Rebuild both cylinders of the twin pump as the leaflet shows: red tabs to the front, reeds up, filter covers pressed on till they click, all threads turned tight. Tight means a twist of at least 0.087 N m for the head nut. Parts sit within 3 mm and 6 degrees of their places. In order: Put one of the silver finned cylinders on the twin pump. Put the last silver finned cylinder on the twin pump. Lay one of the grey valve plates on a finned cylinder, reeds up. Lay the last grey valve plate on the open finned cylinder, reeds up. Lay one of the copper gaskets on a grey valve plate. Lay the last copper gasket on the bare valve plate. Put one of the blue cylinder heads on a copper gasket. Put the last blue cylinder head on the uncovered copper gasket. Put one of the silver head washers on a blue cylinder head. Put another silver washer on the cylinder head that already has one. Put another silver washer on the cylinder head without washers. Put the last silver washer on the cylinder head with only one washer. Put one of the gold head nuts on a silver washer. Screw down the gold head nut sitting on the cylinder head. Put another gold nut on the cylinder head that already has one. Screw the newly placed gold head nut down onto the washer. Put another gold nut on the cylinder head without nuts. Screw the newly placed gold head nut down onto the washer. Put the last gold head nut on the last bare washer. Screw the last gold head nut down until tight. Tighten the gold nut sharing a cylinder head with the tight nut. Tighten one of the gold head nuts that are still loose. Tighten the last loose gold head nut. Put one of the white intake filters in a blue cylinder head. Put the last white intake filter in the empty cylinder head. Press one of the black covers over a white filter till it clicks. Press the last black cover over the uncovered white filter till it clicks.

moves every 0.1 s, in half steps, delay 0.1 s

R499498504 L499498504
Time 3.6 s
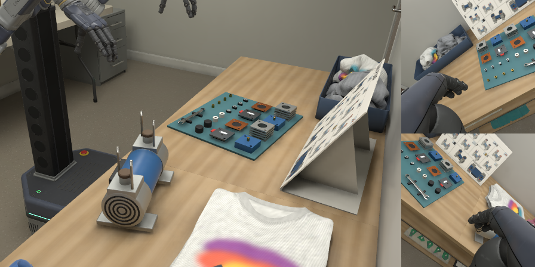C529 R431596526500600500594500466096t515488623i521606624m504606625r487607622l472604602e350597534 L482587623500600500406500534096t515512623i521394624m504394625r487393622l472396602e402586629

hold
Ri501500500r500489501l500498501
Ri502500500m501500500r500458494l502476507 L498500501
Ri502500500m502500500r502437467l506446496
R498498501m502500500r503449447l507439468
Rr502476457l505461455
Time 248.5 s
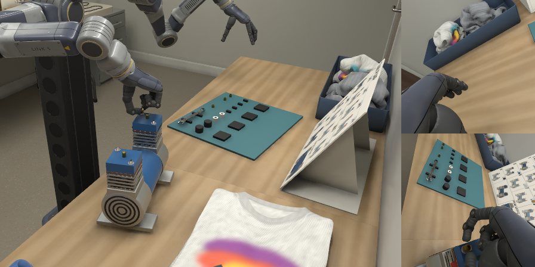C529 R470616473500600500581500559001t509534606i528556608m506544570r490540563l478540557e375572458 L543616645500600500401500516096t515512623i521394624m504394625r487393622l472396602e468620671

Rt504507499i496492498
Rt505507498i495492497
Rt505505499i496495498
hold
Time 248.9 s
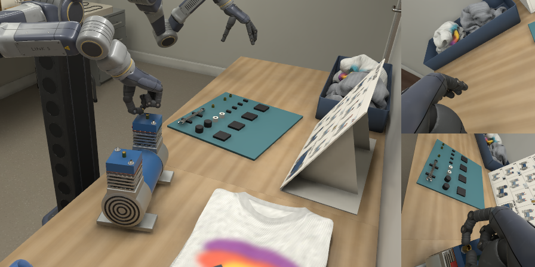C529 R470615473500600500581500559000t510536607i525553608m506544570r490540563l478540557e375572458 L543616645500600500401500516096t515512623i521394624m504394625r487393622l472396602e468620671

Rt506505498i497496497
Rt506505497i497495497
Rt506505497
Rt506505497i497495497
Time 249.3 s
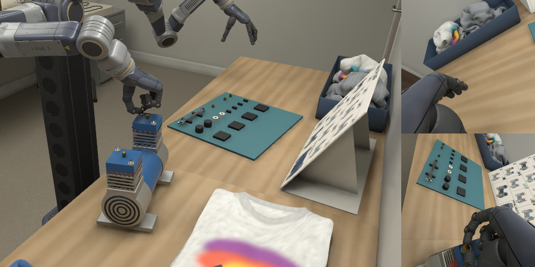C529 R470615473500600500581500559000t514535607i522554609m506544570r490540563l478540557e375572458 L543616645500600500401500516096t515512623i521394624m504394625r487393622l472396602e468620671

hold
Rt505506497
Ri500495497
Rt502499499i499502499
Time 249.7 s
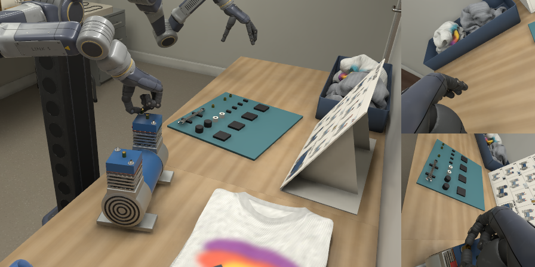C529 R470616473500600500581500559000t518534607i519555609m506544570r490540563l478540557e375572458 L543616645500600500401500516096t515512623i521394624m504394625r487393622l472396602e468620671

Rt501498499i499505499
Rt500498499
Rt496499500i503503500
Rt492501500i507499500
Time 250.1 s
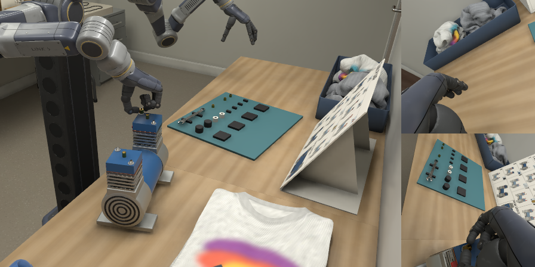C529 R470616473499600500581500559005t518532606i519560608m506544570r490540563l478540557e375572458 L543616645500600500401500516096t515512623i521394624m504394625r487393622l472396602e468620671

Rt490502500i509497500
Rt493503500i505496500
Rt498504500i501495500
Rt503506499i497493498
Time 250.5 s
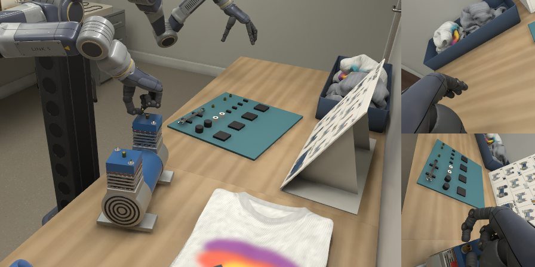C529 R470616473500600500581500559000t509535606i527556608m506544570r490540563l478540557e375572458 L543616645500600500401500516096t515512623i521394624m504394625r487393622l472396602e468620671

Rt506507498i496492497
Rt506505499
Ri496496498
Rt506504498
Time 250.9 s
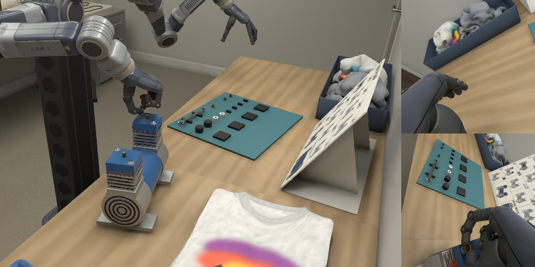C529 R470615473500600500581500559000t511536607i525553608m506544570r490540563l478540557e375572458 L543616645500600500401500516096t515512623i521394624m504394625r487393622l472396602e468620671

Rt506504497
Rt506505497i497495497
Rt506505497i497495497
hold
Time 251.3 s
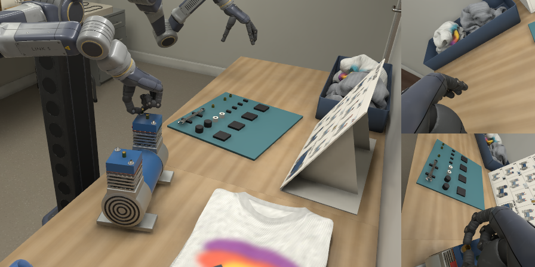C529 R470615473499600500581500559000t515535607i522554609m506544570r490540563l478540557e375572458 L543616645500600500401500516096t515512623i521394624m504394625r487393622l472396602e468620671

Rt505506497i498495497
hold
Rt502500499i499501499
Rt501499499i499504499
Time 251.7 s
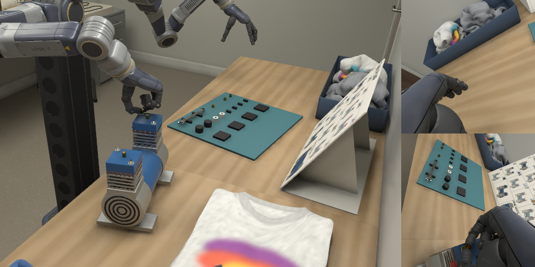C529 R470616473499600500581500559001t518534607i519556608m506544570r490540563l478540557e375572458 L543616645500600500401500516096t515512623i521394624m504394625r487393622l472396602e468620671

Rt501498499i500505499
Rt498498499i502503500
Rt494500500i506501500
Rt490501500i508498500
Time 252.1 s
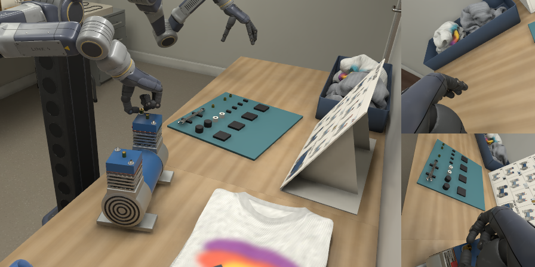C529 R470616473499600500581500559005t515532606i523559608m506544570r490540563l478540557e375572458 L543616645500600500401500516096t515512623i521394624m504394625r487393622l472396602e468620671

Rt491502500i507497500
Rt496503500i503495500
Rt501505499i498493499
Rt505508499i495492498
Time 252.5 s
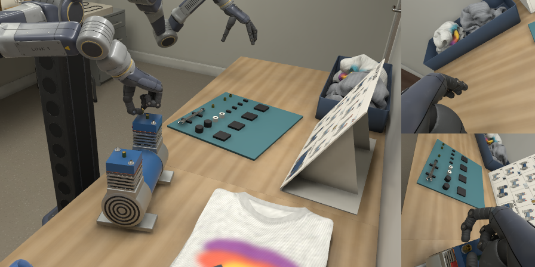C529 R470616473500600500581500559000t509535606i527554608m506544570r490540563l478540557e375572458 L543616645500600500401500516096t515512623i521394624m504394625r487393622l472396602e468620671

Rt506506499
hold
hold
Rt506504497i497495496
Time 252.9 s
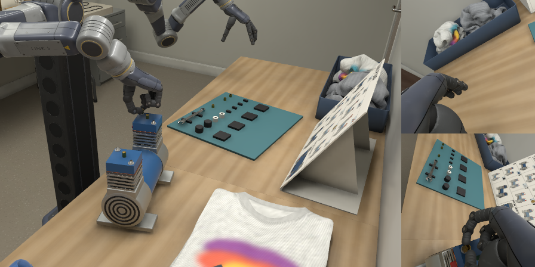C529 R470615473500600500581500559000t511536607i525553609m506544570r490540563l478540557e375572458 L543616645500600500401500516096t515512623i521394624m504394625r487393622l472396602e468620671

hold
Rt506505497i496495496
Rt506505497
Ri497495497
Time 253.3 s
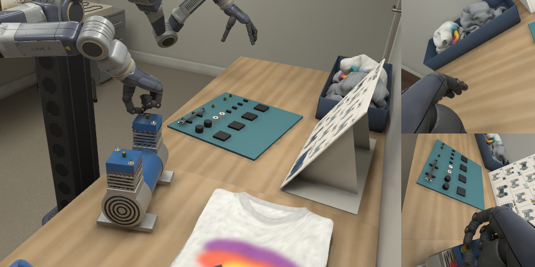C529 R470616473499600500581500559000t515535607i521555609m506544570r490540563l478540557e375572458 L543616645500600500401500516096t515512623i521394624m504394625r487393622l472396602e468620671

Rt505506497
Rt502500500i499500500
Rt502499499i500503499
Rt501498499i499505499
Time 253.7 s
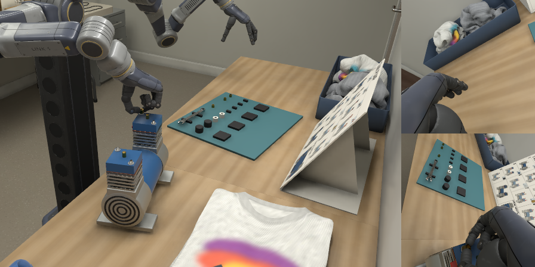C529 R470616473499600500581500559002t518534607i519556608m506544570r490540563l478540557e375572458 L543616645500600500401500516096t515512623i521394624m504394625r487393622l472396602e468620671

Rt499498499i501504499
Rt495499500i504502500
Rt492501500i508498500
Rt491502500i508497500
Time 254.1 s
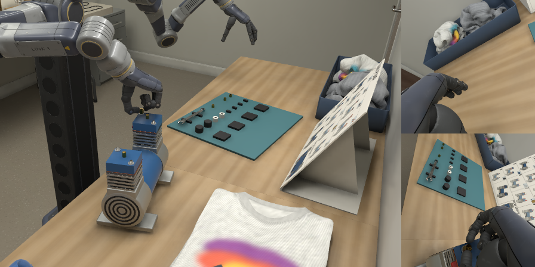C529 R470616473499600500581500559005t514532606i523559608m506544570r490540563l478540557e375572458 L543616645500600500401500516096t515512623i521394624m504394625r487393622l472396602e468620671

Rt494503500i505496500
Rt499504500i500495499
Rt503507499i496493498
Rt505507499i495492498
